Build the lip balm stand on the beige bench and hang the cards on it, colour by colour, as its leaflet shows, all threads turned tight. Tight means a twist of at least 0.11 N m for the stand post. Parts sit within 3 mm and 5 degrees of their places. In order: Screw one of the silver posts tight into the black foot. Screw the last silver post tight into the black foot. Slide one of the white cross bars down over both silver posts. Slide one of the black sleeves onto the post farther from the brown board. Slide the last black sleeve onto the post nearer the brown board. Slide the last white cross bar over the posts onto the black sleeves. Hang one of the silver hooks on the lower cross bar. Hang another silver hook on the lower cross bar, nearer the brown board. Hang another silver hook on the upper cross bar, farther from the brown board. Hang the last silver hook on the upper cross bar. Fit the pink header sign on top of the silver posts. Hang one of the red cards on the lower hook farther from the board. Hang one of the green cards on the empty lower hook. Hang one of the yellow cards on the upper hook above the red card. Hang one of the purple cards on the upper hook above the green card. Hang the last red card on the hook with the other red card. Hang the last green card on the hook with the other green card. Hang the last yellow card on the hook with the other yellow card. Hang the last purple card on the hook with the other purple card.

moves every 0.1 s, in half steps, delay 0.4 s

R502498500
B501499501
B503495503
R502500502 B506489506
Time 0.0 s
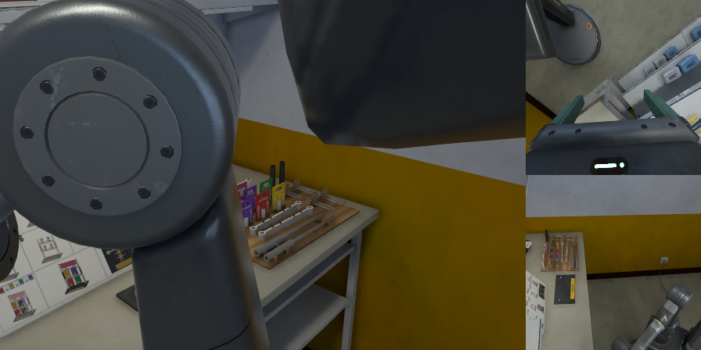C522 R403602319500600500404500471110e490514304

B510484508
B513479511
B516474514
B519469517
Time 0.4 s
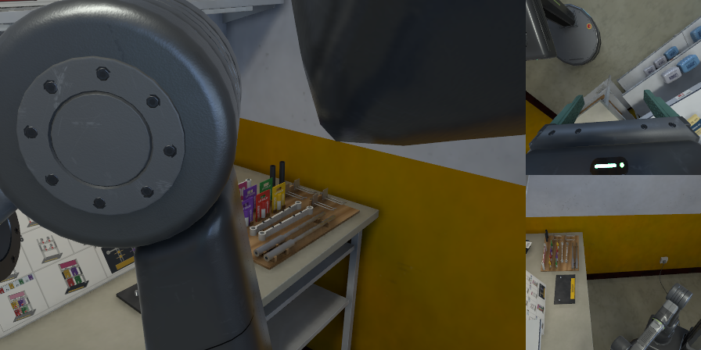C522 R404602320500600500405500470110e490514305

B521465519
B524461522
B527458524
B529454526
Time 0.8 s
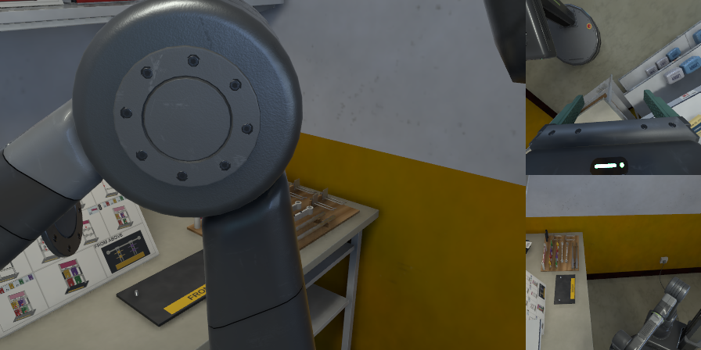C522 R410602324500600500406500466110e497514312

B531451527
B533448529
B535445531
B536443532
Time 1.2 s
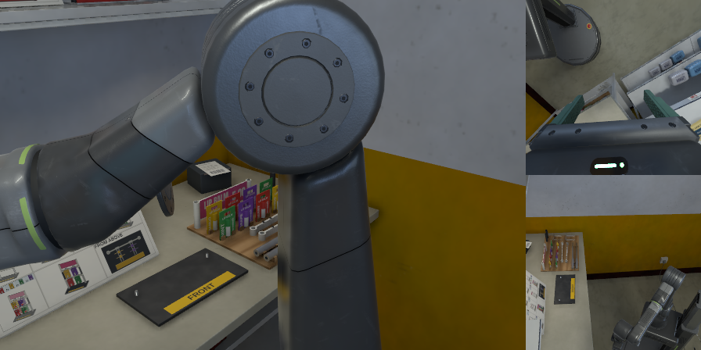C522 R422602333500600500408500460110e508514326

B537441532
B538440533
B539440534
B540439534
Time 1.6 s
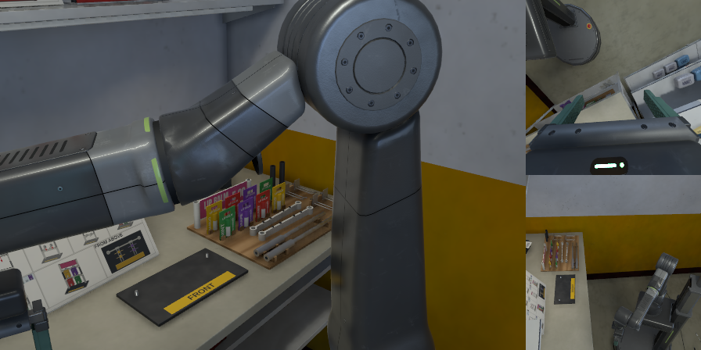C522 R436602345500600500412500452110e522514345

B539439534
B538440534
B538441533
B537442532
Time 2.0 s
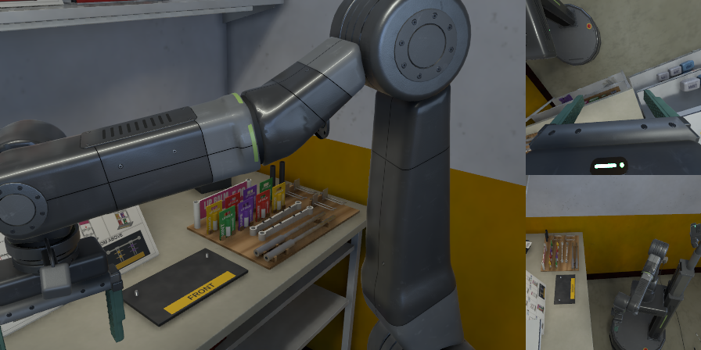C522 R451602361500600500418500443110e536514370

B536444531
B534446530
B533448529
B531451527
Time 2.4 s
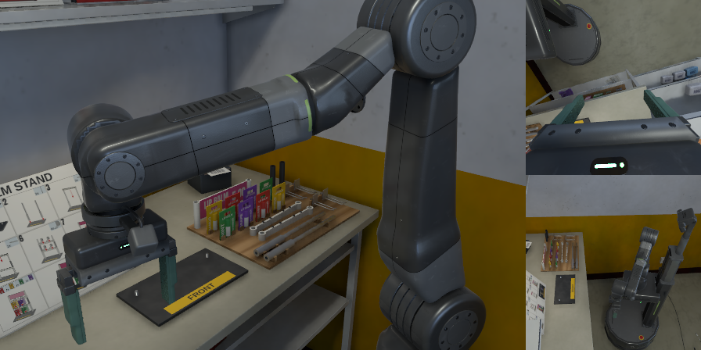C522 R464602378500600500424500435110e548514396

B528455525
B526459523
B523463521
B521467519
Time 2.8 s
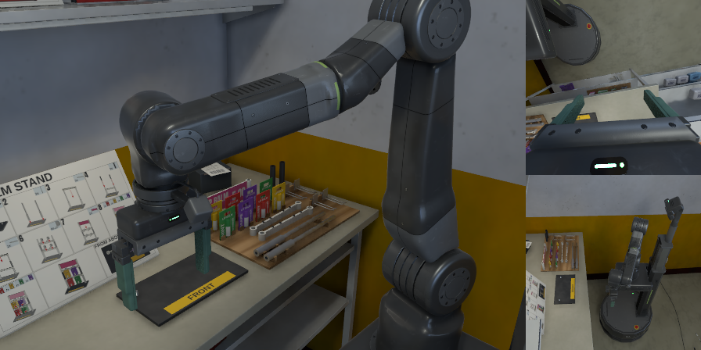C522 R474602394500600500430500428110e556514420

B518471516
B515476513
B511481510
B508486508
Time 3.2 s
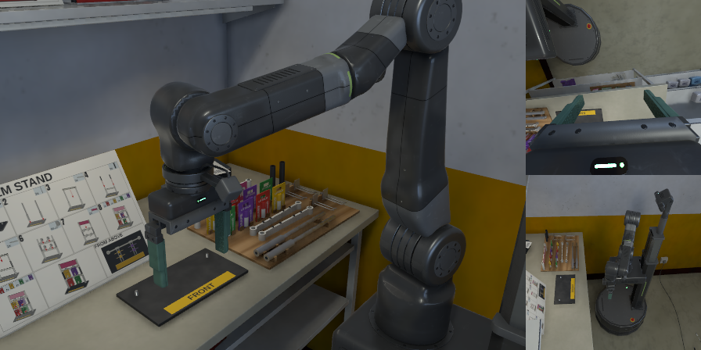C522 R480602407500600500436500423110e561514439

B505491505
hold
hold
hold
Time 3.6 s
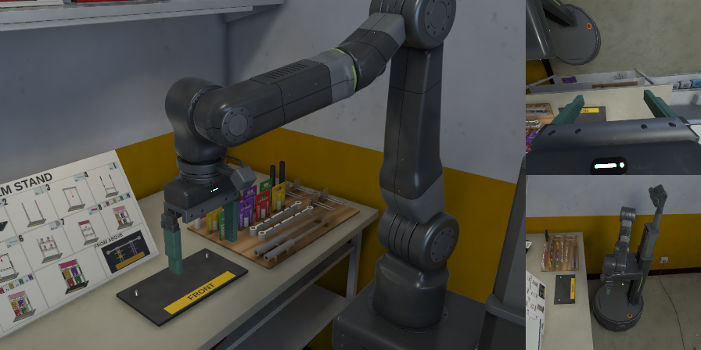C522 R483602414500600500439500421110e563514451

hold
hold
hold
hold
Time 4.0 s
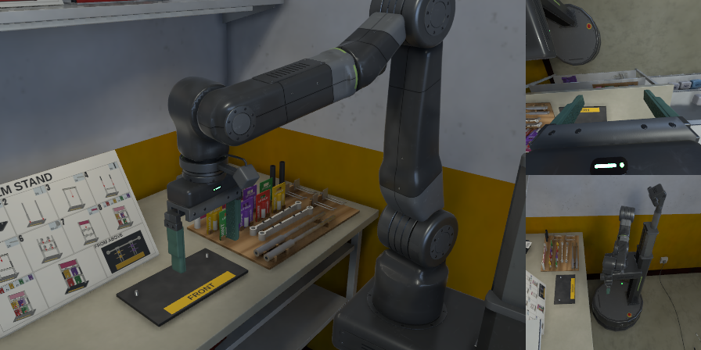C522 R484602415500600500439500421110e563514453

hold
R504498504
hold
R502498504
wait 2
R506504512498504500460
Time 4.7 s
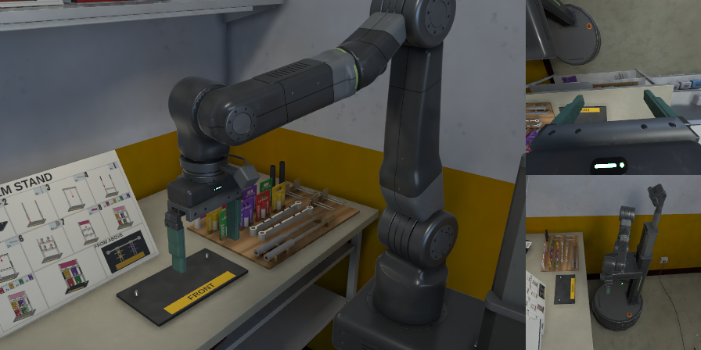C522 R484602415500600500439500421110e564514453

R511510526494508498460
R519518547490514494460
R524526565486520494500
R528530577484524491500
R531534583484526491460
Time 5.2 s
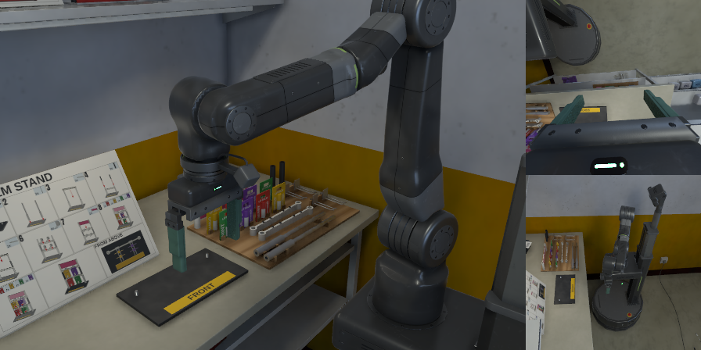C522 R484603416500600500438500421110e564514454

R533536585482528491460
R533536587482528491467
R533534587484528491500
R533536585484528491500
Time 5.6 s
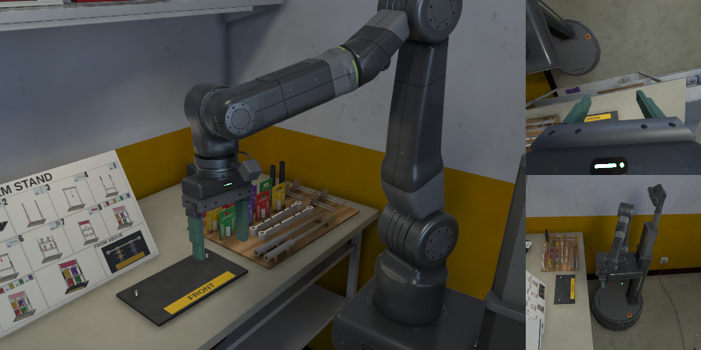C522 R489608429505599489427496431072e568513460

R531536585484530493500
R531536585484530493500
R533536585486530494500
R533536585486530494500
